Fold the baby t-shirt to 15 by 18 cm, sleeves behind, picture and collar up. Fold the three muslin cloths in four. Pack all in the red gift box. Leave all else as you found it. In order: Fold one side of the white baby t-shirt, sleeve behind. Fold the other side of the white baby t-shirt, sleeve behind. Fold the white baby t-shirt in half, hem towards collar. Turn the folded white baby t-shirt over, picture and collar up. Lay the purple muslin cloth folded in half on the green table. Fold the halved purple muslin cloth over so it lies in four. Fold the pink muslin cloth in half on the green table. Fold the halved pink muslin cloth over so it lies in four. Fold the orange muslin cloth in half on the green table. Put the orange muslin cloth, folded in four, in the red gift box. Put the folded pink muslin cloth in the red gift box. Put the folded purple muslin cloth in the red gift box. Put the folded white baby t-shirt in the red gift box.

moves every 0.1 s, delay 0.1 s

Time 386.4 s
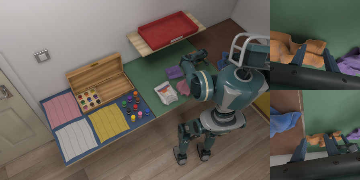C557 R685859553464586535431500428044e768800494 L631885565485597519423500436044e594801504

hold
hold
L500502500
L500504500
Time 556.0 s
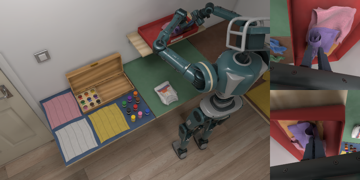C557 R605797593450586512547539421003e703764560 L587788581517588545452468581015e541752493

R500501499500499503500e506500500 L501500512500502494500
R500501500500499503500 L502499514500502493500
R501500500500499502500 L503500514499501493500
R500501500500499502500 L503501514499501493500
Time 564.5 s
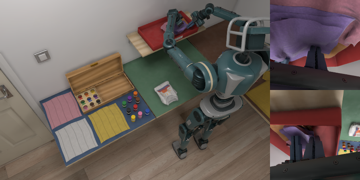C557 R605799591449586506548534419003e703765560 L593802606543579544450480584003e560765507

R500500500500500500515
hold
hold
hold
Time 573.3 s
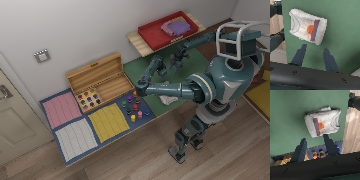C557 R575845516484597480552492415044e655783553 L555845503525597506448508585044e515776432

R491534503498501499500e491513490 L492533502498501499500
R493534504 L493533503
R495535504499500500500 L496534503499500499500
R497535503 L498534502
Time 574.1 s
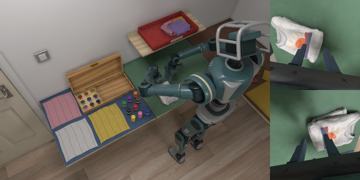C557 R571874518485596477551488415044e650797544 L551874505527596502449513585044e521788438

R500503500
hold
hold
R500502500 L499502500
R500505500 L499505500
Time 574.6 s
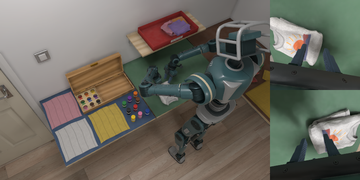C557 R571877518485596477551488415044e649798543 L551876505527596502449512585044e522789439

R500508500 L500508500
R500510500 L501509500
R500511500 L500510500
R500511500 L500511500
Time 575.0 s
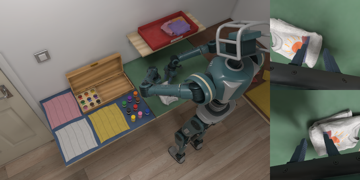C557 R571880518485596477551488415044e649799542 L551879505527596502449512585044e523791439

R500510500 L500511500
R500510500 L500511500
R500511500 L500510501
R500511500 L500510501
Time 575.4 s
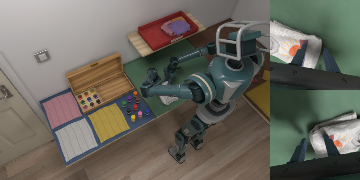C557 R571884518485596477551488415044e648801540 L551884505527596502449512585044e524793440

R500511501 L500511500
R500510501 L500511500
R500508500 L500508500
R500506500 L500505500
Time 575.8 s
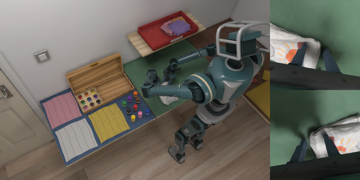C557 R571889518485596477551488415044e647804537 L551888505527596502449512585044e526796441

R500504500 L500503500
hold
hold
hold
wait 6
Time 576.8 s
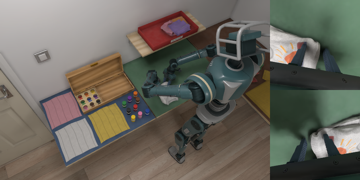C557 R571890518485596477551488415044e647804536 L551889505527596502449512585044e527797442

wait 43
R500502500501501500489 L500500500500500500489
hold
R500501501
R500501502500500500497
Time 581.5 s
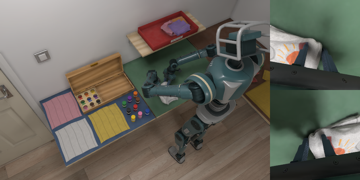C557 R571890518485596477551488415034e647804536 L551889505527596502449512585033e527797442

R500502501500500500490 L499501501500500500497
hold
R501502501501500500509
hold
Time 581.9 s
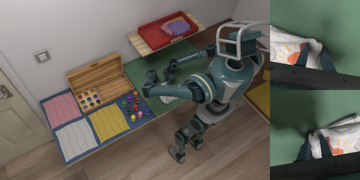C557 R571890518485596477551488415024e647804536 L551889505527596502449513585031e527797442

hold
hold
L500500500500500500503
hold
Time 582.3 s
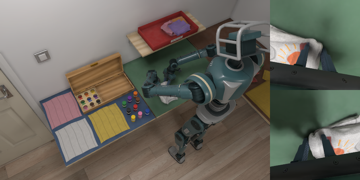C557 R570890518485596478551488415033e647804537 L551889505527596502449513585031e527797442

hold
L500501500501500500497
hold
L500501500500500500500
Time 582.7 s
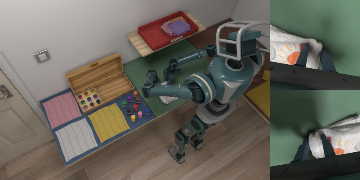C557 R570890518485596478551488415033e647804537 L551889505527596502449512585031e527797442

hold
hold
L500500500
R501502500500500499489 L500500500500500500490
hold
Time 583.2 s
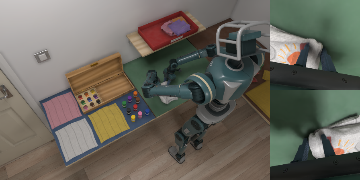C557 R571890518485596478551488415033e647804537 L551889505527596502449512585031e527797442

hold
hold
hold
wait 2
R500502501500500500490 L500501500500500500490
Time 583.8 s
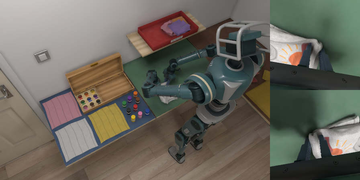C557 R571890518486596477551487415022e647804536 L551889505527596502449512585021e526797442

R500501501 L500500500
hold
hold
hold
hold
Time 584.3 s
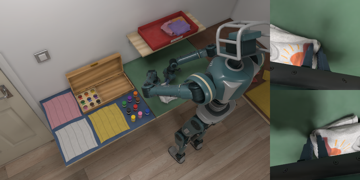C557 R571889518486596477551487415013e647804536 L551889505527596502449512585012e526796441

hold
R501502501501500500494 L500501501500500500488
R501502501501500500494
R501502501500500500495
R500503500500500500500e499498501
hold
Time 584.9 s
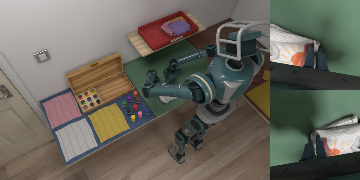C557 R571889518485596477551488415007e647804537 L551889506527596502449512585007e526796442

hold
R501502501
hold
hold
R501496500 L500495500
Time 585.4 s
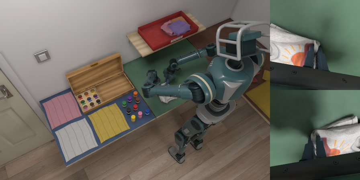C557 R571889518485596477551488415007e647803537 L551889506527596502449512585007e526796442

R501488500501500500500 L500487499501500501500
R501479500502500501500 L500479499e491486494
R501473498 L501474498502500501500e489483493
R503471496501500501500 L502472497
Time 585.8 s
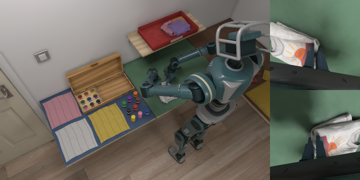C557 R571883518484597479551490415007e648801540 L551882505526597504449510585007e524793440

R504472494502500502500 L503472495502500501500
R505472493502500502500 L504472494502500501500
R507472492502500501500 L505472492502501500500
R506472491501500501500 L505472493502501500500
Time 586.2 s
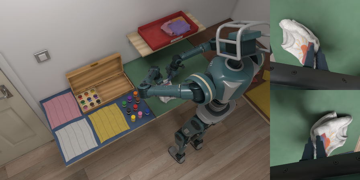C557 R573871515482597482551493414007e652796546 L552870503524597507449507585007e519787435

R506472492501500501500e505485510 L506473493502500501500
R506472493502500502500 L506473494502500501500
R508472494 L507472494502500501500
R508472494502500501500 L508472495502500501500
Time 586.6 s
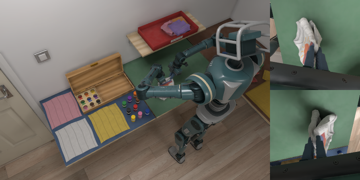C557 R575859512480597484551497414007e654790550 L555858500523597510449503586007e516781429

R508472495502500501500 L508472495502500501500
R507473497502499501500 L507472497501500501500
R506472499 L506472499501500501500e496485498
R505472501 L505472502
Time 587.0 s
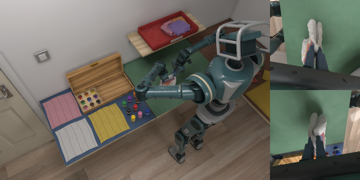C557 R579847511479597487552500414007e657785553 L558846498521597513448500586007e515777426

R505472503 L505472503
R504472505 L504472505
R504472506 L504472506
R504472507e504482506 L504472507
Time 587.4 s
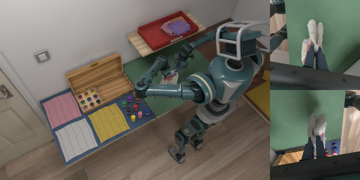C557 R580834512478597487552500414007e658779556 L560834500521597513448500586007e514771427

R504472508 L504472507
R504472507 L503472508
R503472507 L503472508
R503472508501500500500 L503471508
